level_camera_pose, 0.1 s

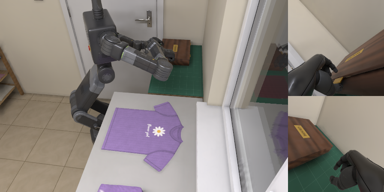R 140 987 1456, 10 98 17, 95 -14 29, 9, tips 15 30 125, 15 64 125, 6 44 74, -10 41 65, -22 39 59. L 95 1031 1743, 60 71 37, -67 70 -26, 18, tips 15 -24 124, 15 -69 126, 6 -44 74, -10 -40 66, -21 -39 59. Base. Camera 1102, -3 67 74, 100 5 0
R535747614510598517595486529009t500500500i500500500m500500500r500500500l500500500 L524758686560571537433570474018t500500500i500500500m500500500r500500500l500500500 B500500500

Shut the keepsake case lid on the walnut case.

L524759686560571537433570474016t500498499
